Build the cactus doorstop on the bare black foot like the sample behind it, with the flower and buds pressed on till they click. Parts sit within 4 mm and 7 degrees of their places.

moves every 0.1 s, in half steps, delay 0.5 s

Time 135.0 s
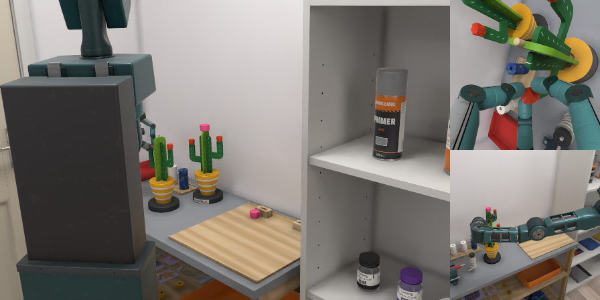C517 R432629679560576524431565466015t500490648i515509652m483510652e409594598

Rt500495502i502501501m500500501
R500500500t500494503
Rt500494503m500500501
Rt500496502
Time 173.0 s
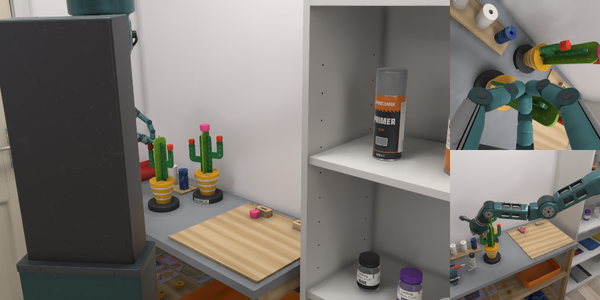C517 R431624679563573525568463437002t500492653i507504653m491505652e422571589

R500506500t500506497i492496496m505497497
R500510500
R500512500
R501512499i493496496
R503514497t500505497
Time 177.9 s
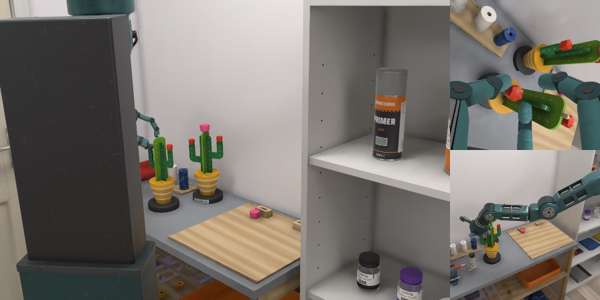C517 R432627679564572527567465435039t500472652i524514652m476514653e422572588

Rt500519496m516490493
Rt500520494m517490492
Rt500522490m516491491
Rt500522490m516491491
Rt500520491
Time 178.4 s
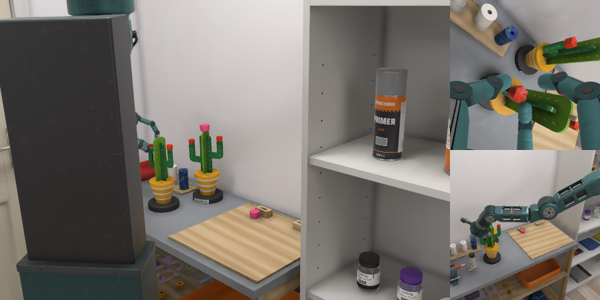C517 R432629679564572526566465434038t500473652i524514652m476514653e422572588

Rt500515493m520489489
Rt500510495m523488487
Rm524488486
Rt500509495m524488486
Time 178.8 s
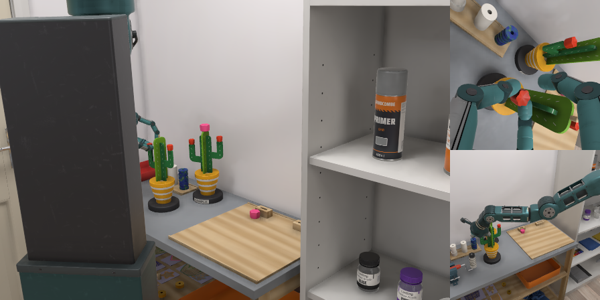C517 R432629679564572526566465434024t500486651i524514652m483510651e422572588

hold
hold
hold
R499500501496488499500
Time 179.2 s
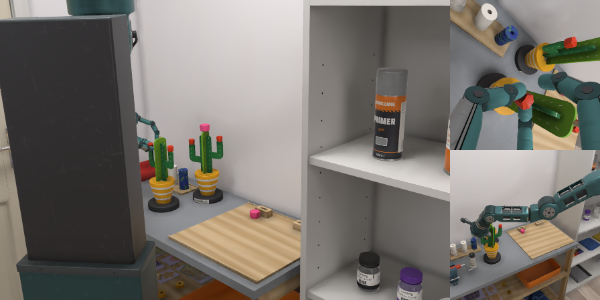C517 R432629679564572526566465434023t500492650i524514652m479512652e422572588

R499502504490478496500
R497504506487472496500
R497504506486470495500
R499506504486470495500
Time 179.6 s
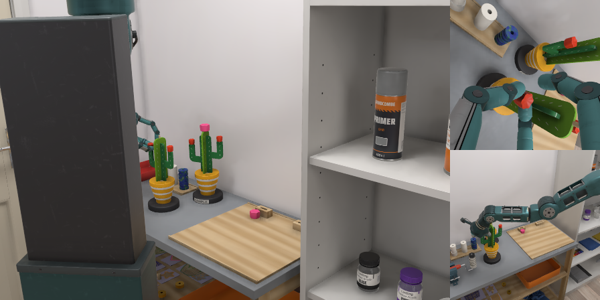C517 R432629679564572526566465434023t500491650i524514652m480512652e422572588

R497506503484470496500
R497504503487476496500
R500502503490482496500
hold
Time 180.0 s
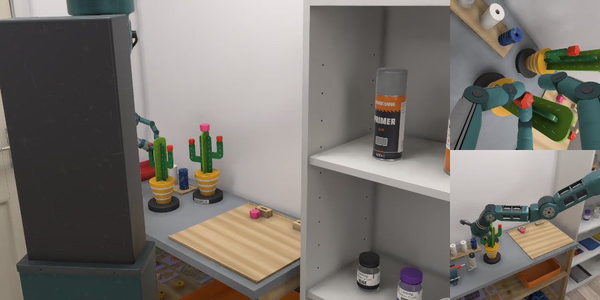C517 R431629679562573530574460445023t500491650i524514652m480512652e423572588

R500500500
hold
hold
hold
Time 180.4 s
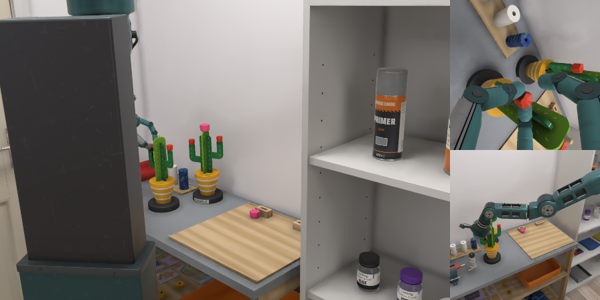C517 R431630680557574535581453466023t500491651i524514652m480512652e425571590

hold
R501504499
R503508497
R504512496
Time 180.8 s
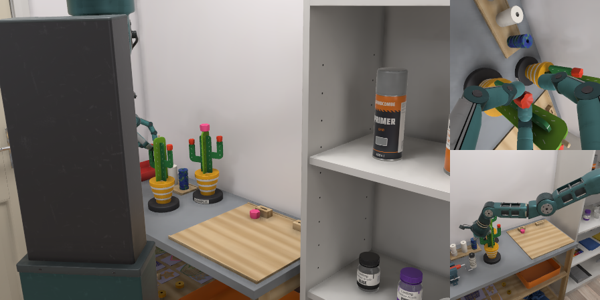C517 R431630681557574536582451471023t500491651i524514652m480512652e425570591

R505516494
R507520493
R508522491497500500500
R508526491
Rt500509496
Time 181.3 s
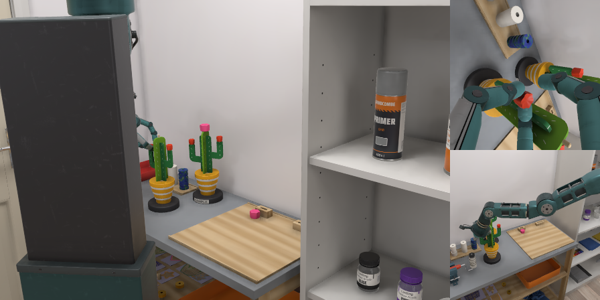C517 R431631681557574536582452470023t500491651i524514652m480511652e425570590

Rt500509496
hold
hold
R510526490
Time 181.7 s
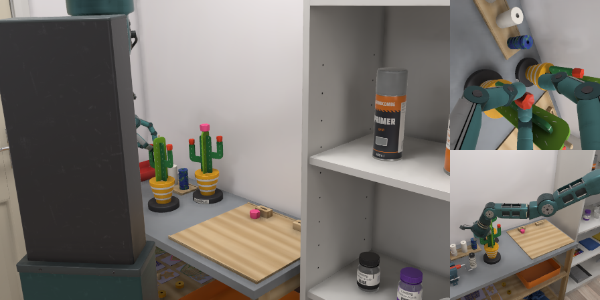C517 R431631681556574538582452470022t500492650i524514652m480512652e425570590

R510528490
R511532488
R512536487
R514540485
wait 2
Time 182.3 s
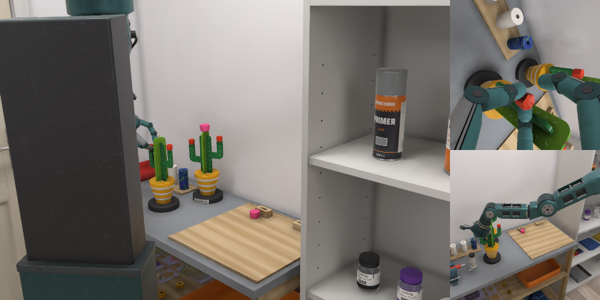C517 R431631681556573538583452470022t500493649i524514652m479512652e425571590

hold
Rt500506497
hold
hold
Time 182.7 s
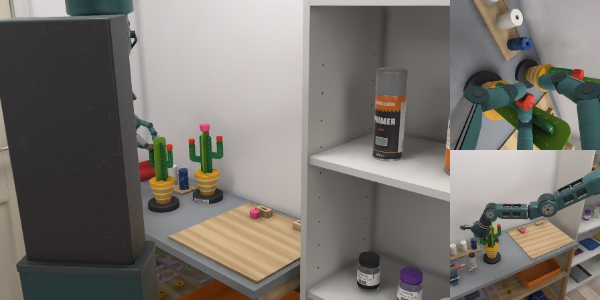C517 R431631681556573539583452470022t500493649i524514652m479512652e426571590

hold
hold
Rt500505498
hold
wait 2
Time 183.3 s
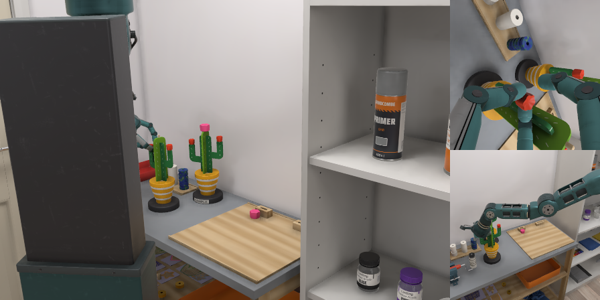C517 R431631681556573539583452470022t500493649i524514652m479512651e426571590

hold
Rt500504499
hold
hold
hold
hold
Rt500503499
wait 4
Rt500502499
hold
hold
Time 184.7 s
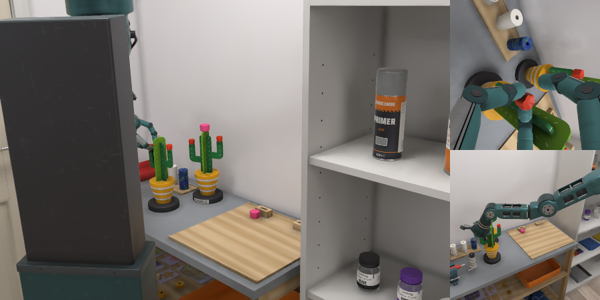C517 R431631681556573539583453470022t500492649i524514652m479512651e426571590

R508528488
R505518491t500503500
R503508497t500503500
R501502499
R501502499t500505498
Rm520488489
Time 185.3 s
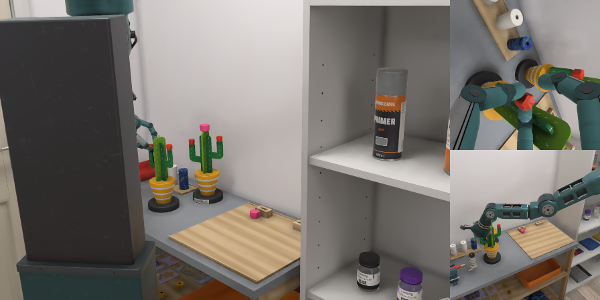C517 R431631681556573539583453470023t500491648i524514652m480512651e426571590

Rm518489490
R500504497m517489490
Rt500497500m501499498
Rt500496500m491505499
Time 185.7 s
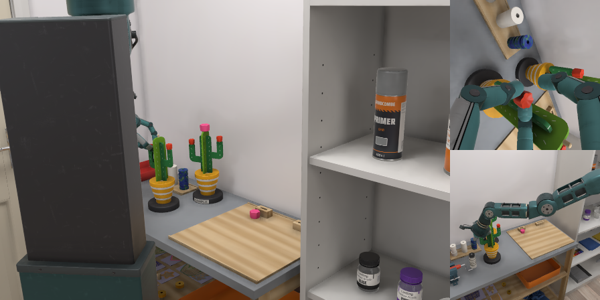C517 R431631681556574537583452470023t500488651i524514652m481511651e425570590

Rt500495500m492504498
Rm492504498
Rt500499500m495503500
Rm499500503
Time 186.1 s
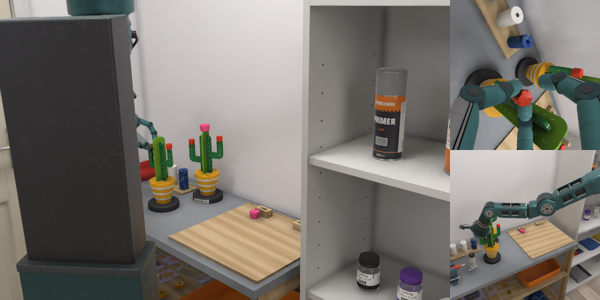C517 R431631681556574536582452470024t500487651i524514652m482510650e425570591

Rt500501501m502499503
Rm503498503
hold
hold
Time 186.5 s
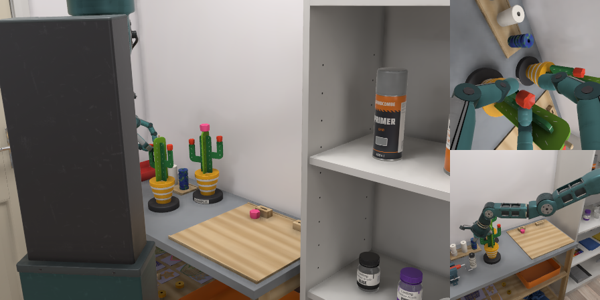C517 R431631680557574536582451471032t500482652i524514652m476514649e425570590

hold
hold
R501490501
R501482501
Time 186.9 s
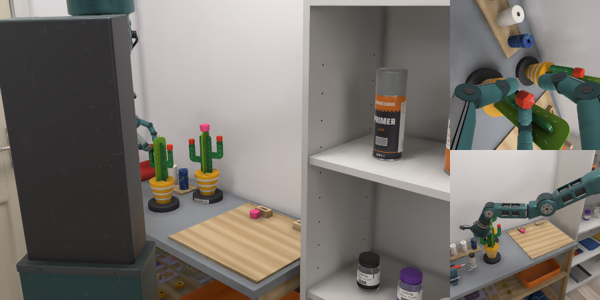C517 R431631680557574536582451471033t500482652i524514652m475514651e425570590

hold
hold
hold
R500498500
hold
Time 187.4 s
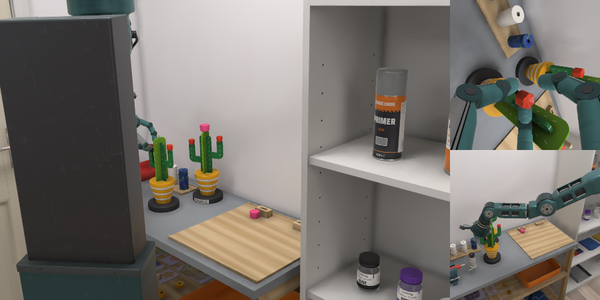C517 R431630681557574536582451471032t500482653i524514652m476514652e425570591

hold
Rt500511499m508495500
Rt500523490m513492496
Rt500523489m517490492
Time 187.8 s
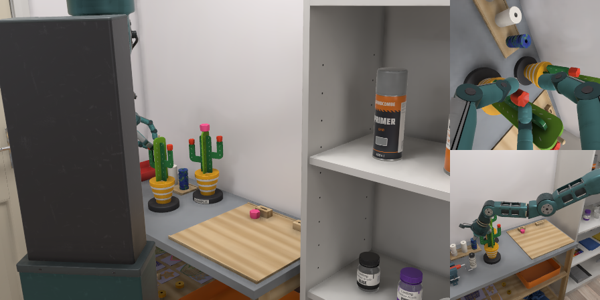C517 R431629681557574536582451471032t500482653i524514652m476514652e425570590

Rt500526483m517490492
Rt500525481
Rt500522482
Rt500519484
Rt500504500
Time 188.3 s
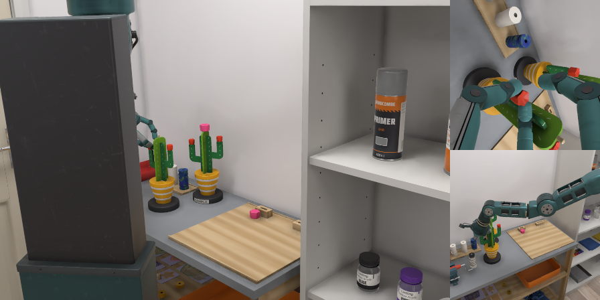C517 R431629681557574536582451471025t500490652i524514652m478512653e425570590

Rt500488513
Rt500483514m505497497
Rt500489505
hold
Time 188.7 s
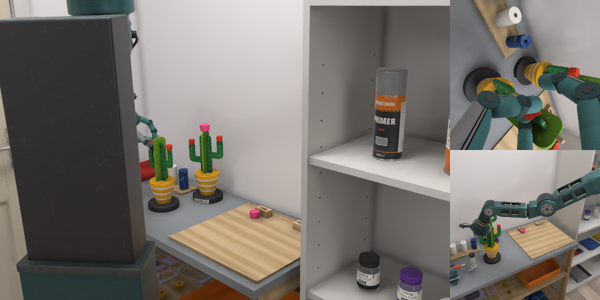C517 R431629681557574536582451471032t500518631i524514652m477513654e425570590

Rt500496500
Rt500499498
hold
hold
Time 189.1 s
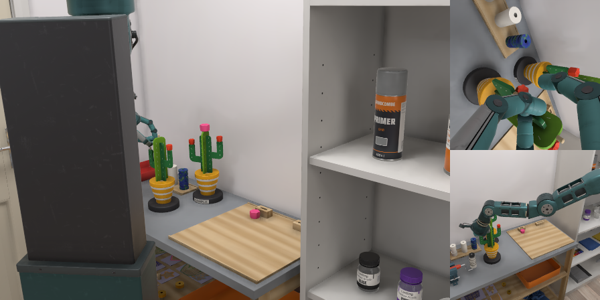C517 R431629681557574536582451471017t500517635i524514652m494503646e425570590

R500478500t500481516i492495500m490505507
R500458500501500499500t500467520i496498500m485508507
R494452500505500491500i499499500m486508506
R489456500509500484500t500476509
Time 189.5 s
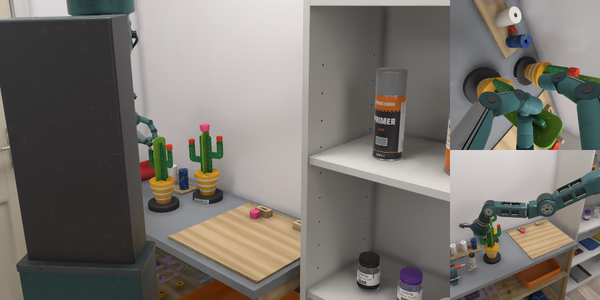C517 R431629681557574536582451471015t500513633i524514652m494503646e425570590

R487462502511500483500t500488504m496502500
R489468500509500484500t500494501
R494480500507500490500
hold
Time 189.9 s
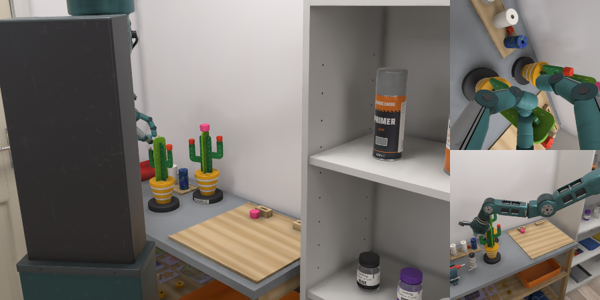C517 R431624681557574536582451471008t500500643i519511653m487508651e425571590

hold
hold
R501500501
R501500501
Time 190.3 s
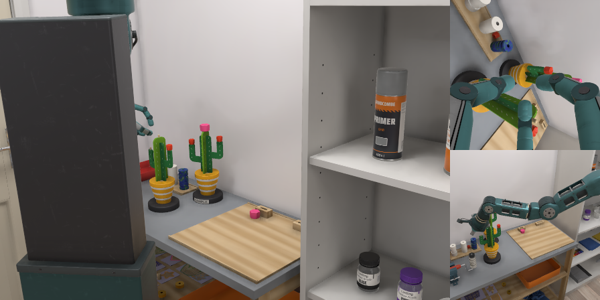C517 R429616681564564541576445467031t500476653i521512652m479512652e422573588

R503500500 B500500501
R503500500 B500500503
R504500498500502500500 B500500505
R506500500 B500500506
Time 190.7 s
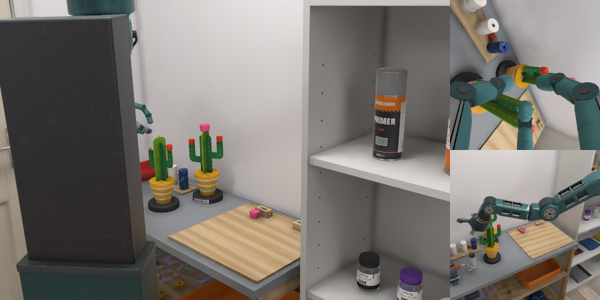C517 R429615681565563542576444466032t500476653i521512652m479512652e421573587

R507500501 B500500506
R513500501500502500500 B500500507
R516500501 B500500508
R518500501500502500500 B500500510
R518500501500504500500 B500500510
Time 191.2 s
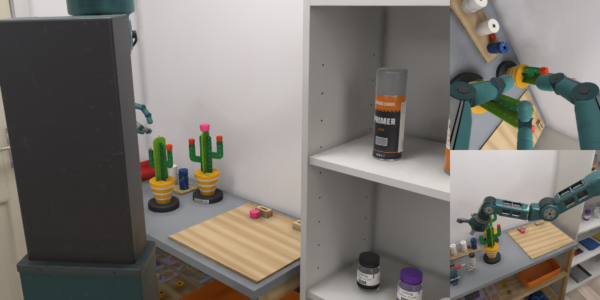C517 R428615681565563542576444466032t500476653i521512652m479512652e421573587

R521500501 B500500511
R526500502500504500500 B500500512
R528500502499504499500 B500500514
R530500500500506500500 B500500514
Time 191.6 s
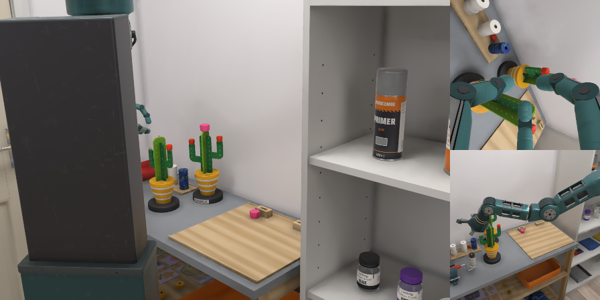C517 R427615681565563543576444467032t500476653i521512652m479512652e420573587

R534500502500506500500 B500500515
R535500503500506500500 B500500516
R535500503500506500500 B500500517
R540500501500506500500 B500500517
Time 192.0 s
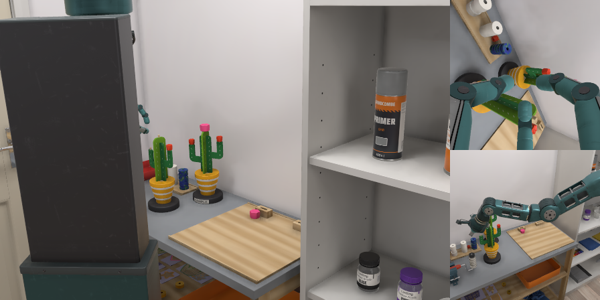C517 R426615681565563543576444468032t500476653i521512652m479512652e419573587

R543500501500506500500 B500500518
R544500503500506500500 B500500519
R544500503500508500500 B500500520
R547500502500508500500 B500500521
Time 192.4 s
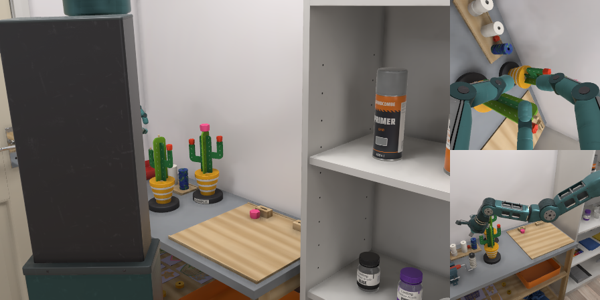C517 R425615681565563543576444468032t500476653i521512652m479512652e418573587

R548498504500508500500 B500500521
R550500502500508500500 B500500522
R554500504500508500500 B500500522
R555500502500508500500 B500500523
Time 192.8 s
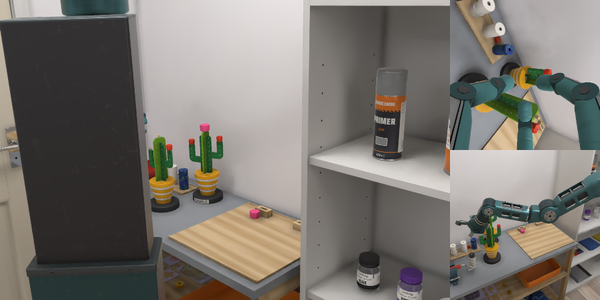C517 R424615681564563544577444469032t500476653i521512652m479512652e418574587

R557498503500510500500 B500500523
R557500503499510499500 B500500524
R557500503500508500500 B500500525
R558500505500508500500 B500500525
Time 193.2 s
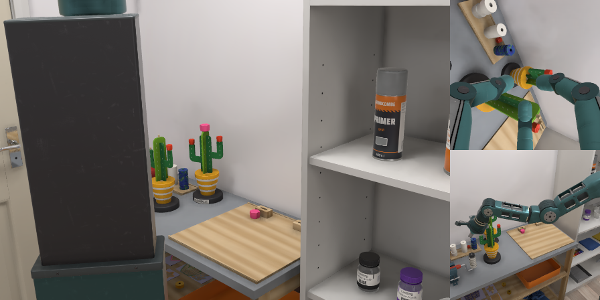C517 R423615681564563544577444469032t500476653i521512652m479512652e416574587

R560500503500510500500 B500500525
R561498505501510499500 B500500525
R564500505500510500500 B500500525
R564500505500510500500 B500500525
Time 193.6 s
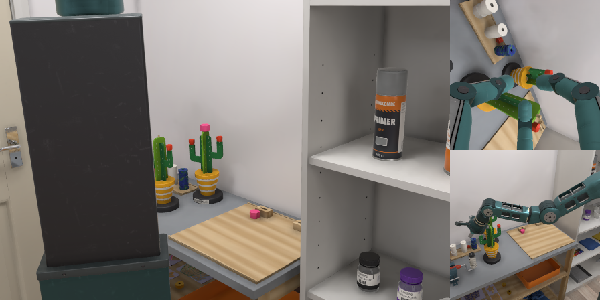C517 R422615681564563544577444469032t500476653i521512652m479512652e415574586

R564500505500510500500 B500500525
R562500503500510500500 B500500526
R562500503500510500500 B500500526
R562500503500510500500 B500500526
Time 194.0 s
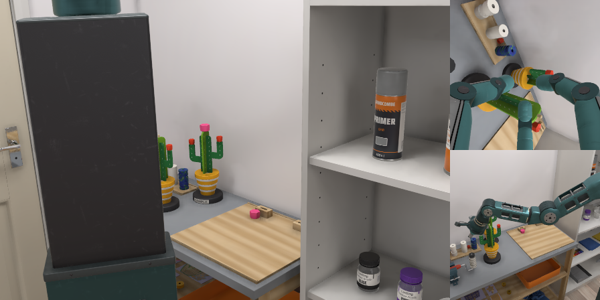C517 R421615681564563545577444470032t500476653i521512652m479512652e415574586

R564500505500512500500 B500500526
R564500505500512500500 B500500525
R564498505500510500500 B500500525
R564500505500510500500 B500500525
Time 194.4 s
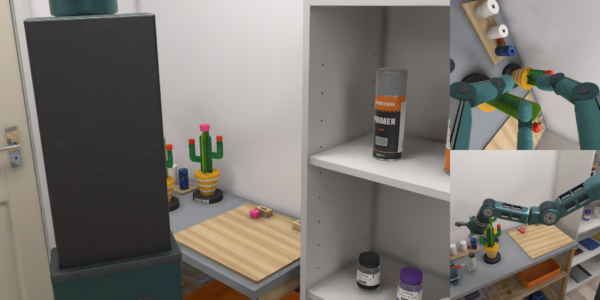C517 R421615681563563545577444470032t500476653i521512652m479512652e414574586

R564500505501510499500 B500500525
R561500505501510499500 B500500525
R562500503500510500500 B500500524
R561500505500510500500 B500500524
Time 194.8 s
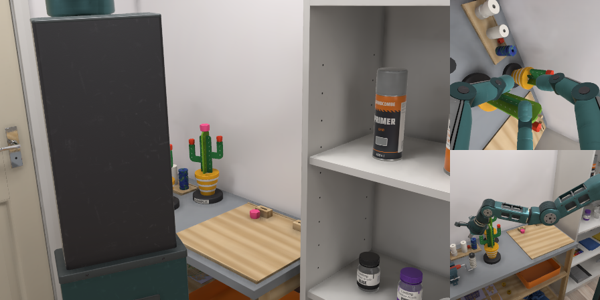C517 R421615681564563544577444469032t500476653i521512652m479512652e413574586

R561500505500510500500 B500500523
R560500503500510500500 B500500523
R560498503500508500500 B500500522
R557498503499508499500 B500500522
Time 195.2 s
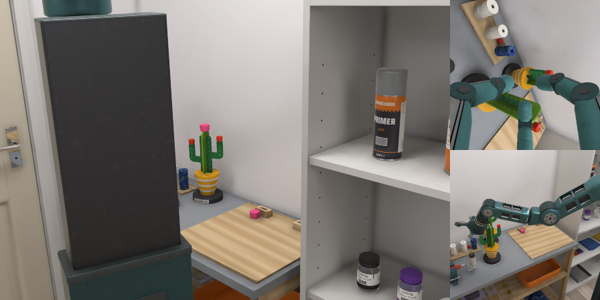C517 R421615681564563545577444469032t500476653i521512652m479512652e412574585

R557500503499510499500 B500500521
R554500504500510500500 B500500520
R551500504500508500500 B500500520
R551500504500508500500 B500500519
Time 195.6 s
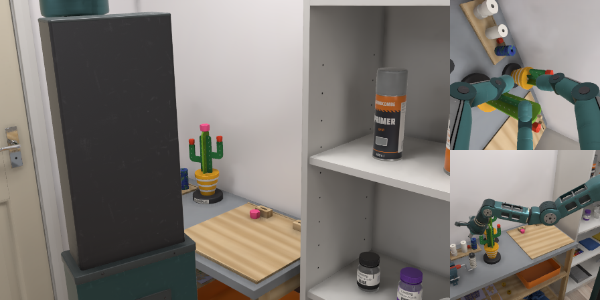C517 R422615681564563544577444469032t500476653i521512652m479512652e412573585

R550500502500508500500 B500500518
R548498504500508500500 B500500517
R545500504500506500500 B500500517
R544500503500506500500 B500500516
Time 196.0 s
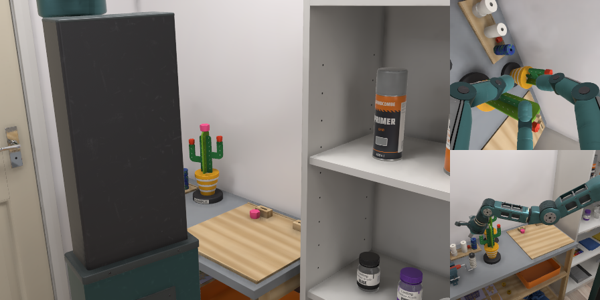C517 R422615681564563544576443469032t500476653i521512652m479512652e412572586

R540500501500506500500 B500500515
R540500501501508499500 B500500514
R537500501501506499500 B500500513
R537500501500506500500 B500500512
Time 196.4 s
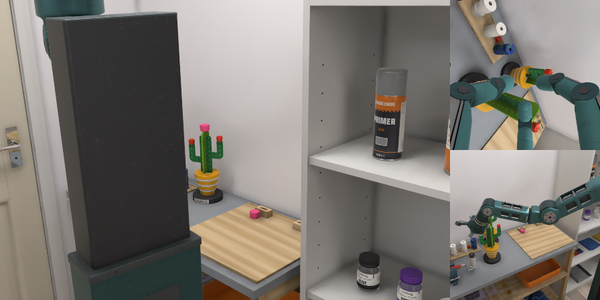C517 R423615681564563543576443469032t500476653i521512652m479512652e412572586

R534500502500506500500 B500500511
R530500503500504500500 B500500510
R528498502500504500500 B500500508
R526498502500504500500 B500500507
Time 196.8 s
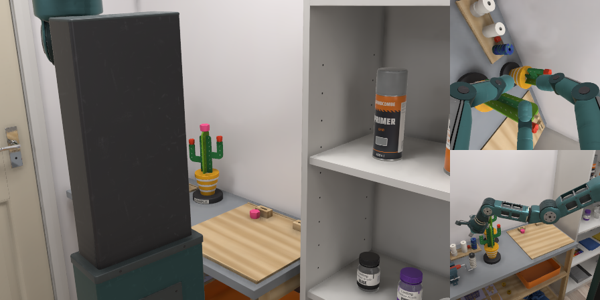C517 R424615681565563543576443468032t500476653i521512652m479512652e411571585

R523500502500504500500 B500500507
R518500501 B500500506
R516500501500502500500 B500500505
R513500501500502500500 B500500503
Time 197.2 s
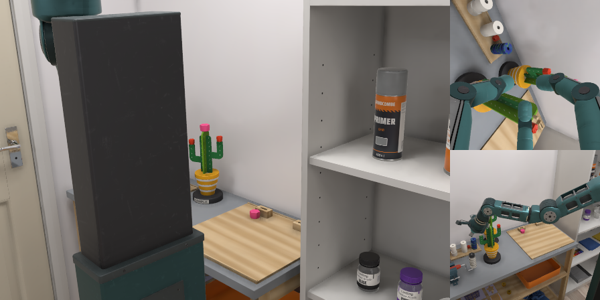C517 R425615681565563543576443468032t500476653i521512652m479512652e412571585

R511500500500502500500 B500500502
R511500500500502500500
R508500500500502500500
R506498500
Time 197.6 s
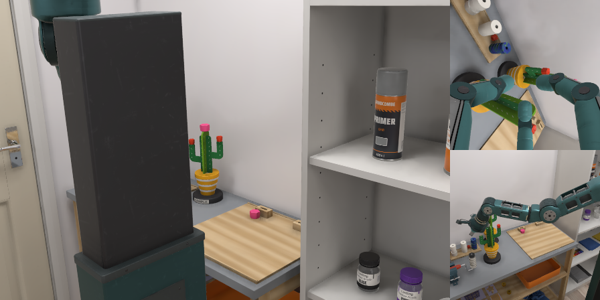C517 R427615681565563543576443468032t500476653i521512652m479512652e412570585

R507500498 B502500500
R507500495 B503500500
R504500496 B504500500
R503500494 B504500500
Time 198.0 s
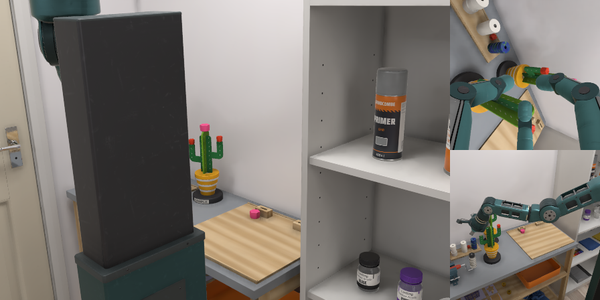C517 R428615681565563542576443467032t500476653i521512652m479512652e413570586

R507500493 B505500500
R508502491 B505500500
R510500490 B506500500
R510500490 B507500500
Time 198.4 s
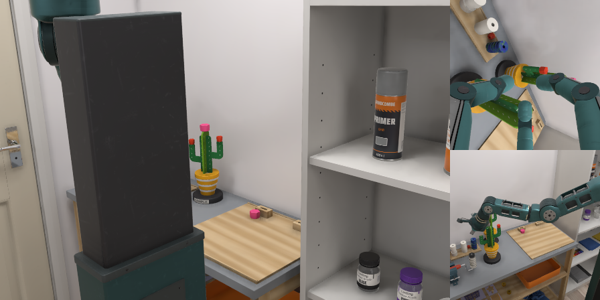C517 R429615681566563542575443467032t500476653i521512652m479512652e413571586

R511500488 B508500500
R511500488 B509500500
R512500487 B510500500
R514500485 B511500500
